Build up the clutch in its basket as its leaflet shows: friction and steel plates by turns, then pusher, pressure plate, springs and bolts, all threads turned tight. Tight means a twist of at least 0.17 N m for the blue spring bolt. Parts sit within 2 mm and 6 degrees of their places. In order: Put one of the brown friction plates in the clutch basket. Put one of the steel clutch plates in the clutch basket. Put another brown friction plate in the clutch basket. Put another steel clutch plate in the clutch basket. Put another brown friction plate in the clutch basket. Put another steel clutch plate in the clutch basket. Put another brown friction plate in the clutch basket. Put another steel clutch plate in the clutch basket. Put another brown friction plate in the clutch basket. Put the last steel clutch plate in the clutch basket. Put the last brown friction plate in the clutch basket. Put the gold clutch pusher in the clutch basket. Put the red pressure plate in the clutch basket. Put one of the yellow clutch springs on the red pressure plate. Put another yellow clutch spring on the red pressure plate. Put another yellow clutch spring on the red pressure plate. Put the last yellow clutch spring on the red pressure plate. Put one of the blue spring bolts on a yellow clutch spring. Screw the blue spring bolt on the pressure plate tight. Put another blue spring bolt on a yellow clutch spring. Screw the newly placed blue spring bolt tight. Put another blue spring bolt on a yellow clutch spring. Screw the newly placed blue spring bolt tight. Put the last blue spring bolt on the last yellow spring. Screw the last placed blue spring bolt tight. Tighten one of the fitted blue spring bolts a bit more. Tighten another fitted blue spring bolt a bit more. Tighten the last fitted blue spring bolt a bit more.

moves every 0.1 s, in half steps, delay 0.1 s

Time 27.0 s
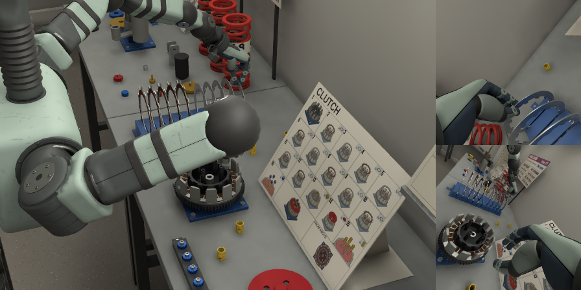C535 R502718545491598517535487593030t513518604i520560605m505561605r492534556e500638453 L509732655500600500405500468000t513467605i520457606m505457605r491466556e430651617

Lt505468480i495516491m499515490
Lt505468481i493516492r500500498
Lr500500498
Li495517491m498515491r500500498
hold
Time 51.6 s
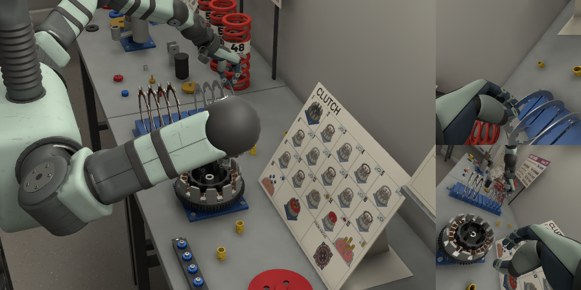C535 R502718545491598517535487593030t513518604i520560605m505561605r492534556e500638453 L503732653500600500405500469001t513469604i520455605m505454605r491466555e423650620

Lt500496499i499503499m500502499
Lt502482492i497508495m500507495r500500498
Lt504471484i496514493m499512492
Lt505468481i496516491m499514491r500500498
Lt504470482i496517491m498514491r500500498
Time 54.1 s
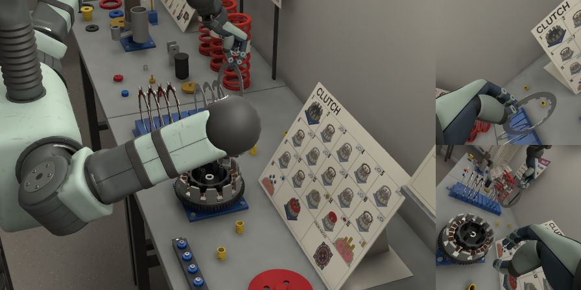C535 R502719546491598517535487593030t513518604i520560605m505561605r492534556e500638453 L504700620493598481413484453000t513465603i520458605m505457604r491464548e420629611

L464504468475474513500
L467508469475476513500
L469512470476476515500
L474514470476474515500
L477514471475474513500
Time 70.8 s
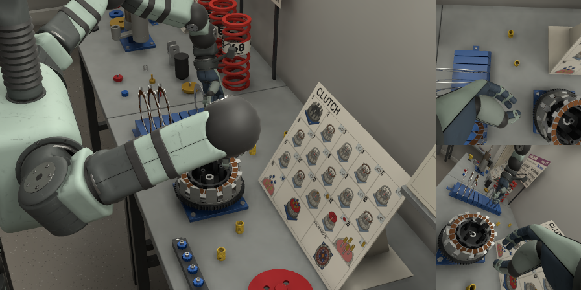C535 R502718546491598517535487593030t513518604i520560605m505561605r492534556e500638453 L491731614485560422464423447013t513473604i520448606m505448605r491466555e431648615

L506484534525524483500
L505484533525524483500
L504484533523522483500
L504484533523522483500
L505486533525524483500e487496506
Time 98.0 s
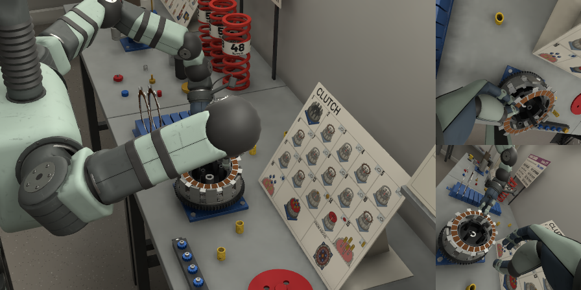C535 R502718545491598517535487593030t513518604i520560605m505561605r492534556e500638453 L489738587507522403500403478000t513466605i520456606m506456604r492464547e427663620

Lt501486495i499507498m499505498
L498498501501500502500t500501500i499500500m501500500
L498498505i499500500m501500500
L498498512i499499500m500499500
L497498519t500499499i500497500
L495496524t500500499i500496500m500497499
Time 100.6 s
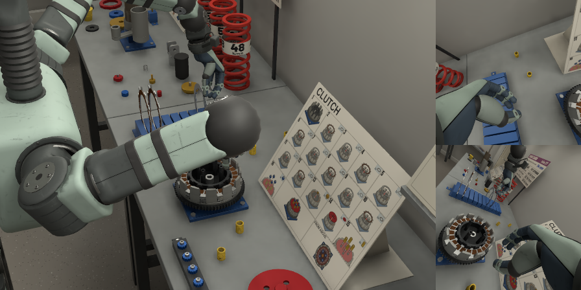C535 R502718546491598517535487593030t513518604i520560605m505561605r492534556e500638453 L489724626481583448435450443012t513473605i520448605m505449605r492466555e422641616

L498488525525522483500
L498490525525522483500
L498490531526522484500
L500488539526522484500
L500490541523524483500
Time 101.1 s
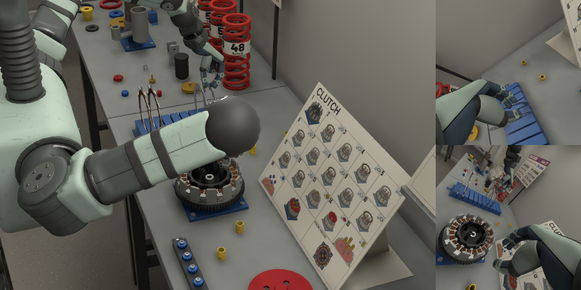C535 R502718545491598517535487593030t513518604i520560605m505561605r492534556e500638453 L489722636486595473417474451012t513473605i520448605m505449605r492466555e415639618

L499496538523522483500
L497500529524520485500
L496502521522520486500
L496508517515514489500
L498516512507506495500
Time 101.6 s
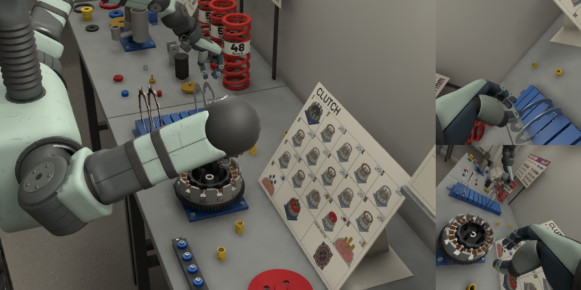C535 R502718546491598517535487593030t513518604i520560605m505561605r492534556e500638453 L490722646498600497406497466012t513473605i520448605m505449605r492466555e407642621

L499514507
hold
hold
hold
hold
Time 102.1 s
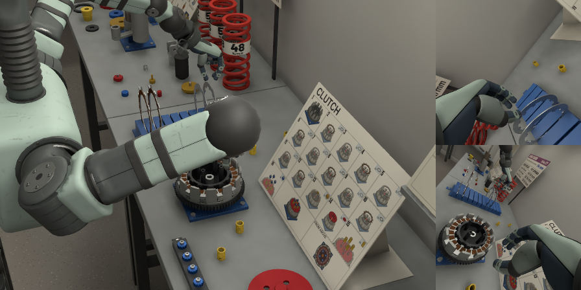C535 R502719546491598517535487593030t513518604i520560605m505561605r492534556e500638453 L490724649500600500405500469012t513473605i520448605m505449605r492466555e407644621

L498512496
L498526496
L499528498
L497524499t500497499i500502500m500501500
L497514497t500494499i500505500m500504500
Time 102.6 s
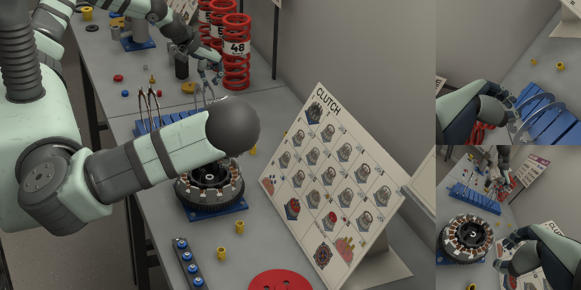C535 R502718546491598517535487593030t513518604i520560605m505561605r492534556e500638453 L490729648500600500405500469012t513473605i520448605m505449605r492466555e408646622

L498504496m500504500
L498500496t499496500i500505500m500504500
Lt499497500i500505500m500505500
Lt500497500i500505500
Lt500496500m500505500
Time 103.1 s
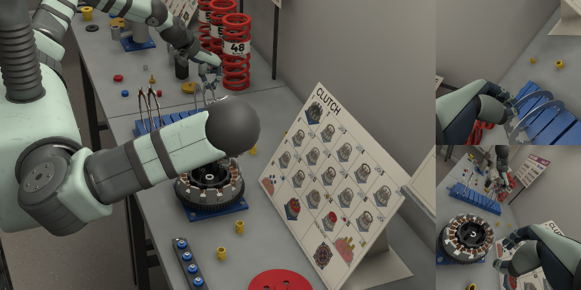C535 R502718545491598517535487593030t513518604i520560605m505561605r492534556e500638453 L490731648500600500405500469001t513467604i521454606m505454605r492466555e409647622

Lt501488495i498506497m500504497r500500499
Lt503476488i496512494m499510494r500500498
Lt505467479i495516491m498514490
Lt505469481r500500498
Li495518491m498515491r500500498
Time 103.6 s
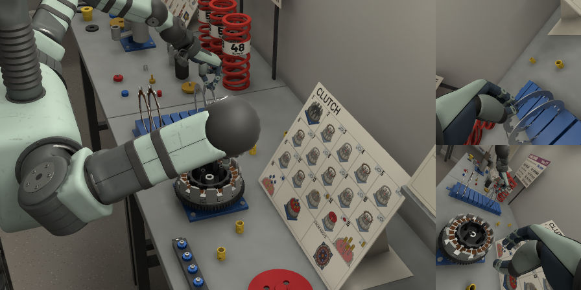C535 R502718546491598517535487593030t513518604i520560605m505561605r492534556e500638453 L490732648500600500405500469000t513465604i520456605m505456605r492466554e409647622

Lr500500498
L498494496r500500498
L498480496
L497462497r500500498
L497448497
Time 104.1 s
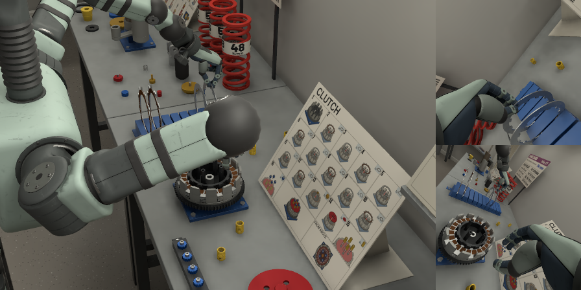C535 R502719546491598517535487593030t513518604i520560605m505561605r492534556e500638453 L490728648500600500405500469000t513464603i520456605m506456604r492466550e407645622

L499440494
L507442475r500499498
L513444455
L520444435e507470486
L523442418
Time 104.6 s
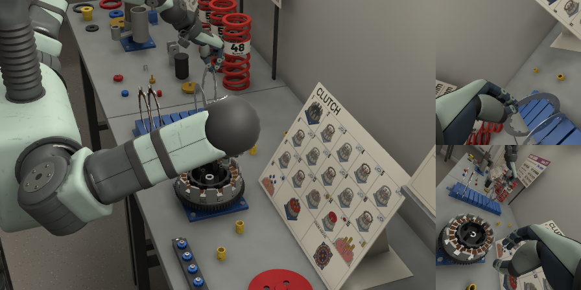C535 R502718546491598517535487593030t513518604i520560605m505561605r492534556e500638453 L493713640500600500405500469000t512464603i520457605m506456605r492465548e406637619

L522440410i495517491m498516490r500499499
L517442412498498501500
L504456433493492503500
L494472455488488507500
L486478467482482510500
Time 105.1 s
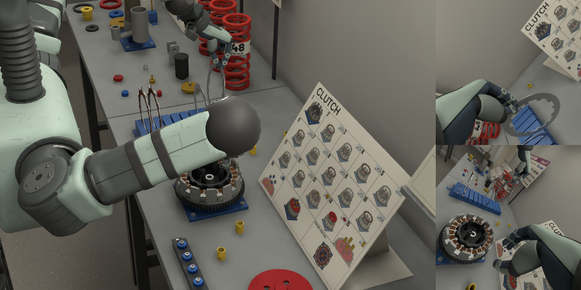C535 R502718545491598517535487593030t513518604i520560605m505561605r492534556e500638453 L496700621498600497406497465000t512464603i520457605m505456605r492464547e408628613

L480480469477476512500
L476482469475474513500
L471486469475474513500
L470494467475476513500
L473502468477476512500
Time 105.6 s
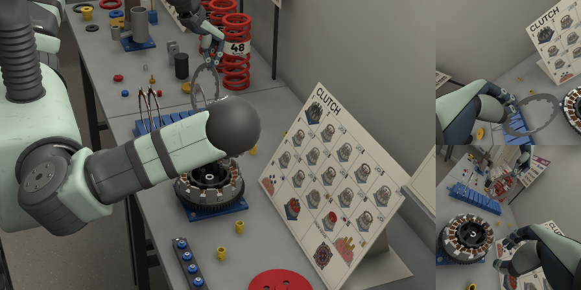C535 R502718545491598517535487593030t513518604i520560605m505561605r492534556e500638453 L490696612490596474418477448000t512464603i520457605m504456605r492464547e408624611

L478508470477474512500
L481512471475474513500
L483514470475474513500
L485518470475476513500
L485522470475476513500
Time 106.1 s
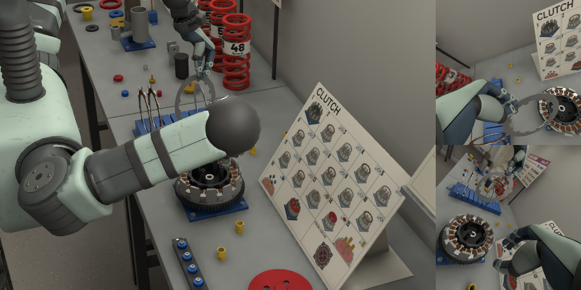C535 R502718545491598517535487593030t513518604i520560605m505561605r492534556e500638453 L484700603489584447439452437000t512464603i520457605m504456605r492464547e408627612

L485524470475474513500
L487528469475474513500
L488532468475476513500
L492534471475476513500
L495536474477474512500
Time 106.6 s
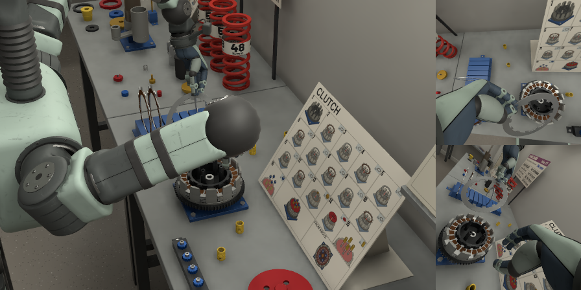C535 R502718545491598517535487593030t513518604i520560605m505561605r492534556e500638453 L482707595494569428459432439000t512464603i520457605m504456605r492464547e409631615

L496536476477474512500
L499536477474474511500
L501536482474474511500
L502534484477474512500
L504536483477474512500
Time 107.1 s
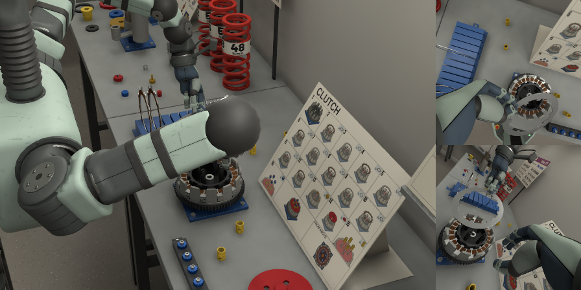C535 R502718546491598517535487593030t513518604i520560605m505561605r492534556e500638453 L482718588508549413485414451000t512464603i520457605m504456605r492464547e411642620

L504538485475476513500
L505538487475476513500
L508538488477476512500
L507530491482480508500t505471483i495518491m499517489
L503520492487486506500
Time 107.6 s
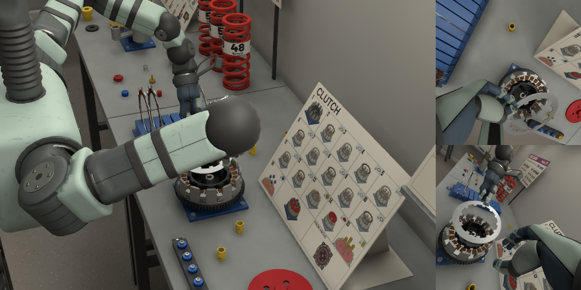C535 R502718546491598517535487593030t513518604i520560605m505561605r492534556e500638453 L485727585523532408504405468000t512464603i520457605m504456605r492464547e414650622

L500510496493492503500
L498502496
hold
hold
L500508500506500504500
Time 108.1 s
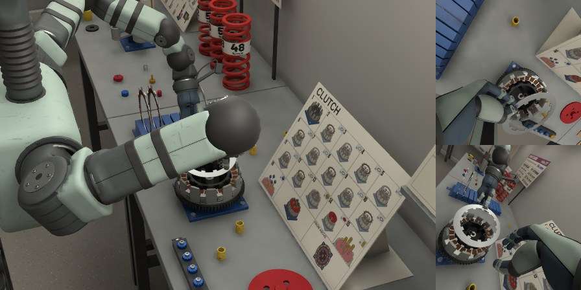C535 R502718545491598517535487593030t513518604i520560605m505561605r492534556e500638453 L485729585527528408507404473000t512464603i519457606m505456605r492464547e414653623

L503518501511500506500
L504522498511500506500
L504524498509498507500
L501524497
L498522496
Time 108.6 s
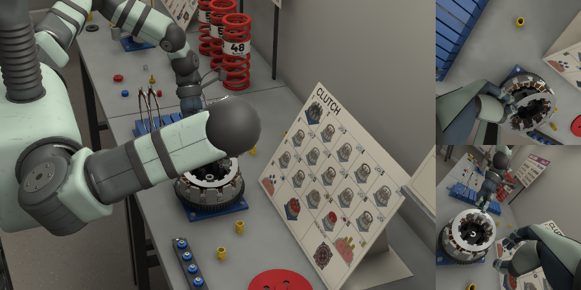C535 R502718545491598517535487593030t513518604i520560605m505561605r492534556e500638453 L487736585526537411513407466000t512464603i519457606m505456605r492464547e420652621

L497514497
hold
L499498498502500499500
hold
hold
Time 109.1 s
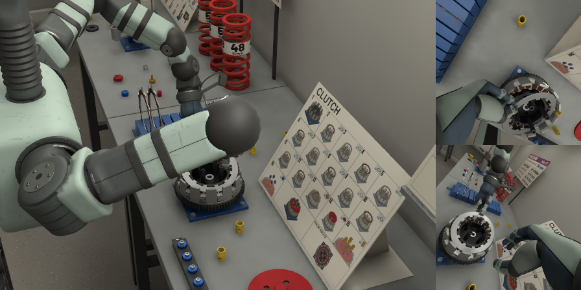C535 R502718545491598517534487593030t513518604i520560605m505561605r492534556e500638453 L486738585526537411513407465000t512464603i519457606m505456605r492464547e420653621

L498498496t504477488i497514493m499513492
Lt501492497i499505498m500505498
L498496501t500501500i501500500m501500500
L497496503i501499500m501499500
L497496508i500499500m500499500
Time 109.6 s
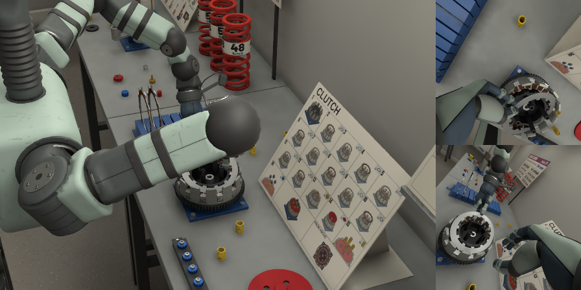C535 R502718545491598517535487593030t513518604i520560605m505561605r492534556e500638453 L486738585526537411513407465000t512467604i520456606m506455605r492464547e420653621

L494498511t500500499m499499499
L494498516t500502499i500497499m500497499
L494496520t500506500i499492499m500494499r500501502
L490490528500502500500i500493500m500495501r500501504
L487486532t501504501r500500505
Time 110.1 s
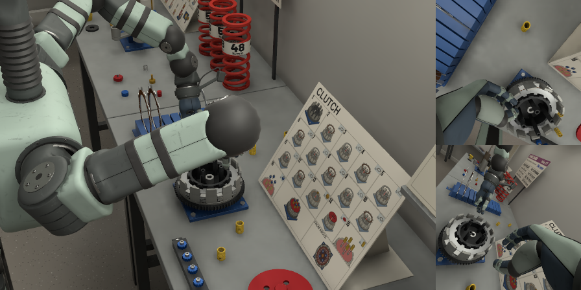C535 R502718546491598517535487593030t513518604i520560605m505561605r492534556e500638453 L485738590526537411512407465007t512470603i519451605m506450604r492465548e419653622

L489484524506506498500r500501505
L489484516510512493500r500501504
L486482517516518491500r500501503e493488499
L481478521519524489500
L482474523521526489500r500500501
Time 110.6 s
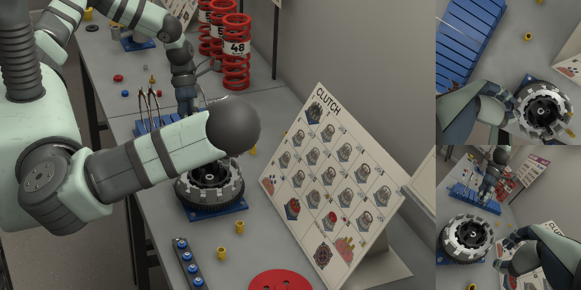C535 R502718545491598517535487593030t513518604i520560605m505561605r492534556e500638453 L481733597518544412503410456012t513473604i519448605m505448606r492466555e416650622

L480474524523526488500
L478476525523526488500
L478478525523526488500
L480480524524526490500
L482480523522526490500
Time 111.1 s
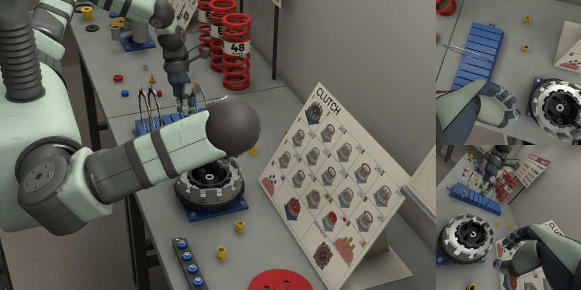C535 R502718545491598517535487593030t513518604i520560605m505561605r492534556e500638453 L475728605503561421480423440012t513473604i519448605m505448606r492466555e410644621

L481480521521526489500
L481482521523526488500
L479482522523526488500
L477482523521526489500
L477482523521526489500
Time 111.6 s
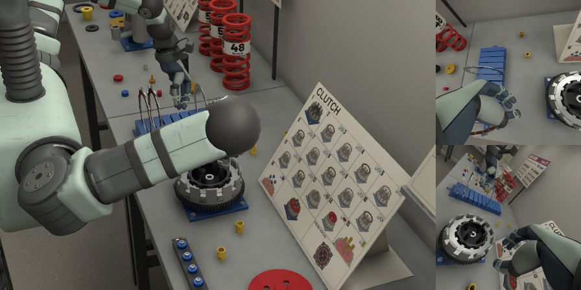C535 R502718545491598517535487593030t513518604i520560605m505561605r492534556e500638453 L470724612492577437456441433012t513473604i519448605m505448606r492466555e402640620

L479484522523526488500
L479484522523526488500
L478484520521526489500
L477486518521526489500e455544511
L479488518521526489500e452604525
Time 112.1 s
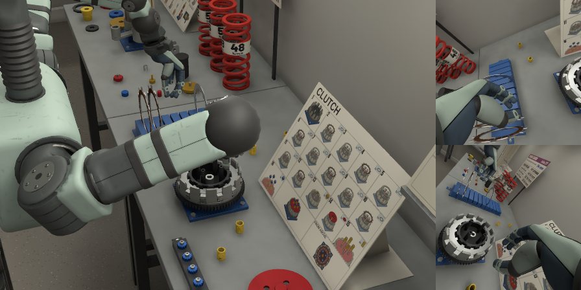C535 R502718545491598517535487593030t513518604i520560605m505561605r492534556e500638453 L464720620489591459431463438012t513473604i519448605m505448606r492466555e388645621

L481490517521526489500e462628523
L479490518521524489500
L480490515517518493500
L483492512513514494500
L483494512511512495500e483524496
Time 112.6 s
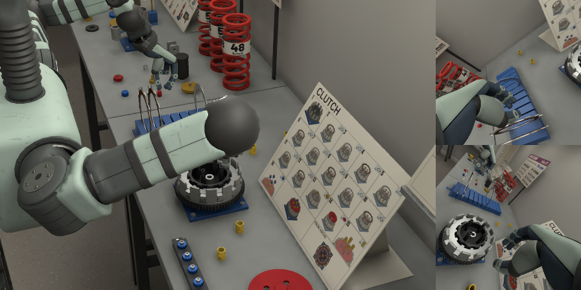C535 R502718546491598517535487593030t513518604i520560605m505561605r492534556e500638453 L460718626491597476417480447012t513473604i519448605m505448606r492466555e381670624

L484494513509512496500e481504495
L479494518513516494500e477514492
L477494523518522490500e473534488
L479496522521524489500e467538484
L483498516519522489500e464530483
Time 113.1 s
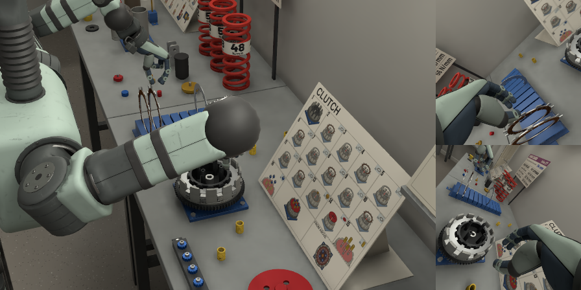C535 R502718546491598517535487593030t513518604i520560605m505561605r492534556e500638453 L455717632495599491409492460012t513473604i519448605m505448606r492466555e374678622

L485506511514516492500e474522485
L489514509507508497500e480514489
L492514506504504498500e486506493
hold
hold
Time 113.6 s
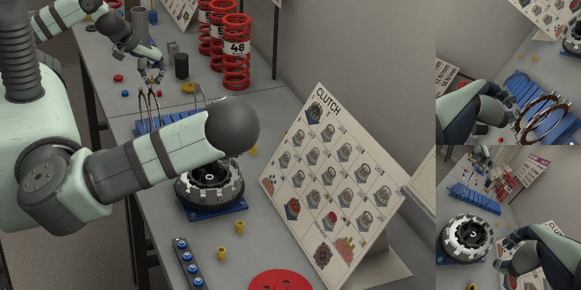C535 R502719545491598517535487593030t513518604i520560605m505561605r492534556e500638453 L452720636500600500405500469012t513473604i519448605m505448606r492466555e367684618

L499496498
hold
L499508498
L499524498e492496497
L497534499e491498495
L497534499e491502495
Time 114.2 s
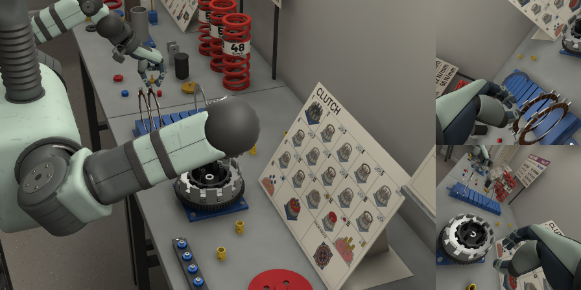C535 R502718545491598517535487593030t513518604i520560605m505561605r492534556e500638453 L452722636500600500405500469012t513473604i519448605m505448606r492466555e366684617

L499526498t500498501i500504500m500504500e494504496
L499514498t500496501i500505500m500506500
Lt500496500i500506500
Lt500494500i500506500m500506500
Lt500494500i500506500m500505500
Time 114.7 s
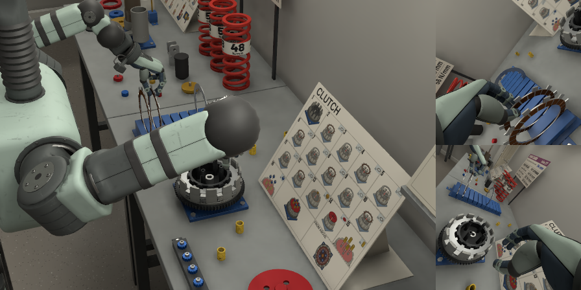C535 R502718546491598517535487593030t513518604i520560605m505561605r492534556e500638453 L452729636500600500405500469005t513470605i520452606m505453606r492466555e365684616

Lt500496500m500502500
Lt501486494i499507497m499506496r500500499
Lt503474486i497512494m499512492r500500497
Lt505465478i495517490m498517488
Lt505467480
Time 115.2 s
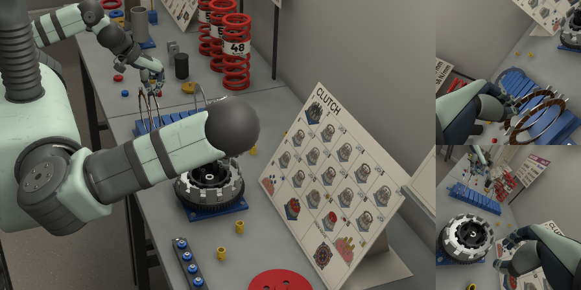C535 R502718545491598517535487593030t513518604i520560605m505561605r492534556e500638453 L452728636500600500405500469000t513467605i520456606m504456605r492466554e365684616

Lt506467480m501516490r500500498
Lt505467480r500500498
Lr500500498
L498488496
L498472496r500500498
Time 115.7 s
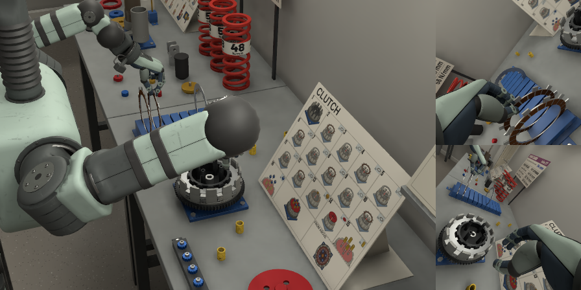C535 R502718545491598517535487593030t513518604i520560605m505561605r492534556e500638453 L452728636500600500405500469000t513466604i521457605m505457605r492466551e365684616

L498458496
L498448496e511476510
L506446489r500499498e514464513
L519448474498500501500e525458518
L535450459e537458521
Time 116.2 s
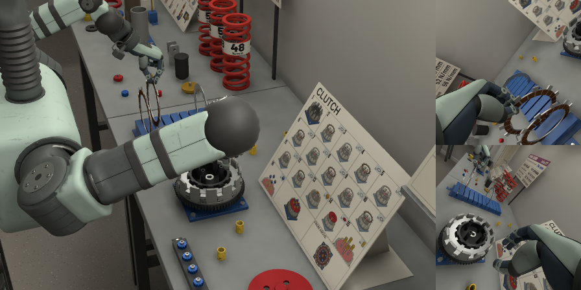C535 R502718546491598517535487593030t513518604i520560605m505561605r492534556e500638453 L453716635500600500405500469000t513466604i521457605m505457605r492466548e368677619

L549452442
L558452432r500499500
L558452427
L547458432498498501500
L530468443494494502500
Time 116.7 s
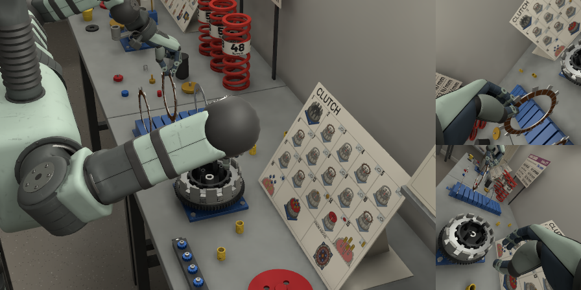C535 R502719545491598517535487593030t513518604i520560605m505561605r492534556e500638453 L466705620500600500405500469000t513466604i521457605m505457605r492464547e381666624

L513478455488490507500
L501484462481484512500e536458498
L494494466478480514500e524456494
L489502465476478515500e517462493
L493510468477478517500e518464492
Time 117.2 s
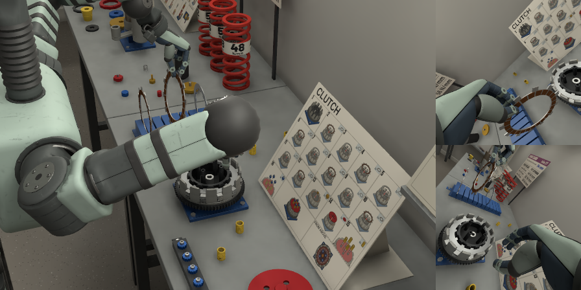C535 R502718546491598517534487593030t513518604i520560605m505561605r492534556e500638453 L470700608492599486410487458000t513466604i521457605m505457605r492464547e392654624

L500514474477478517500e522464490
L503516477476478515500e522468490
L506518478476478515500e522468490
L509518481477478517500e526472491
L509522481479478516500
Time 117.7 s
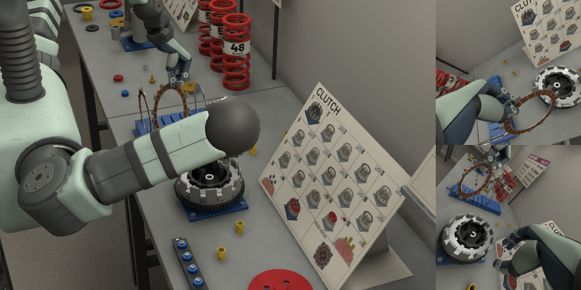C535 R502718546491598517535487593030t513518604i520560605m505561605r492534556e500638453 L469704600483590461424462446000t513466604i521457605m505457605r492464547e397645622

L510526478478478514500
L512526477476478515500
L515528478476478515500
L517530479476478515500
L518532481477478517500
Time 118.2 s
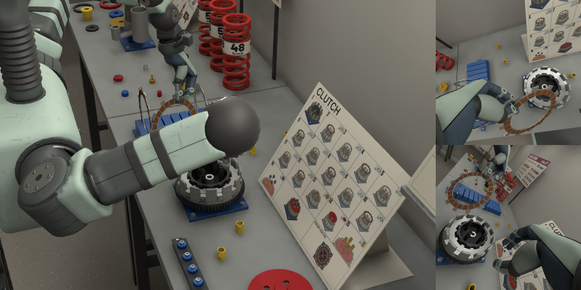C535 R502718546491598517535487593030t513518604i520560605m505561605r492534556e500638453 L474712593481574435446437444000t513466604i521457605m505457605r492464547e407644621

L521532482477478517500
L520530485478478514500
L517528488478478514500i494518491
L516526491476478515500
L518526490476476515500
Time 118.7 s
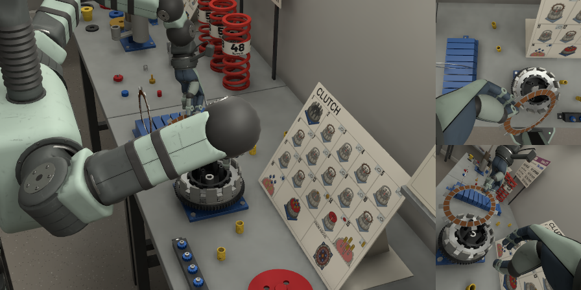C535 R502718545491598517535487593030t513518604i520560605m505561605r492534556e500638453 L479720589487554417469418451000t513466604i521457605m505457605r492464547e415648621

L518526490477478517500
L518528492477478517500
L520528491478478514500
L520528491478478514500
L517524493480480513500
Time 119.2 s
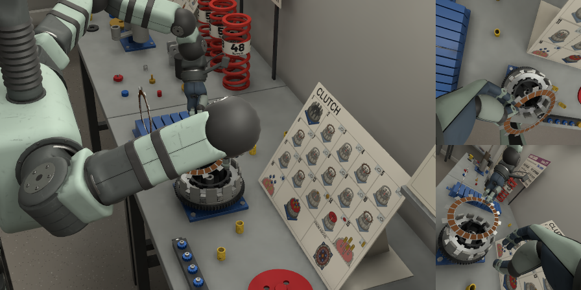C535 R502718545491598517535487593030t513518604i520560605m505561605r492534556e500638453 L486727587499533406491406467000t513466604i521457605m505457605r492464547e423656621

L511518495484486509500
L507510497492492506500
hold
L498498496500498500500
hold
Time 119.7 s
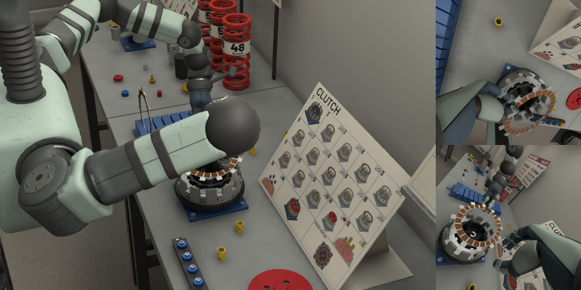C535 R502718546491598517535487593030t513518604i520560605m505561605r492534556e500638453 L489731587506523403501403477000t513466604i521457605m505457605r492464547e425659621

hold
L499514498502500499500
L499530498504500500500
L497534497
L497530497
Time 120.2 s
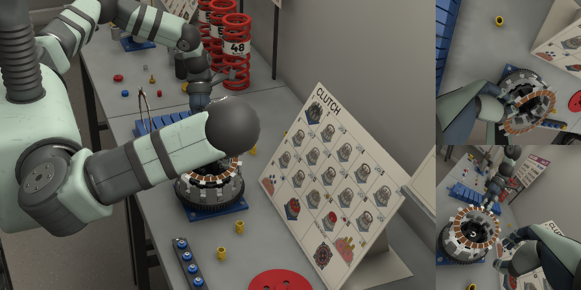C535 R502718545491598517535487593030t513518604i520560605m505561605r492534556e500638453 L489734586507525403501403475000t513466604i521457605m505457605r492464547e425660621

L498518496
Lt505467480i494519490m498515491
L499498498
hold
Lt504474486i496514492m498512493
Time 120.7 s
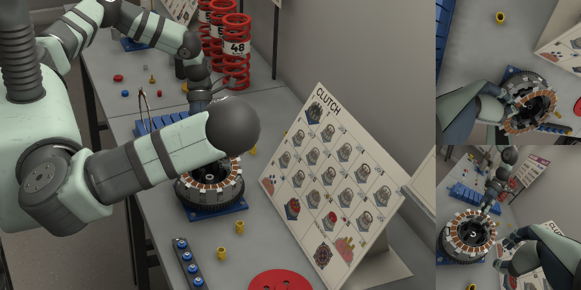C535 R502718545491598517535487593030t513518604i520560605m505561605r492534556e500638453 L488739586507525403501403475000t513466604i520457605m506456605r492464547e426662621

L498496501t501491497i499505498m499504498
L497496503t500501500i501500500m499500500
L497498508i501499500m500499500
L497498512m500499500
L497496519t500500499i499499500
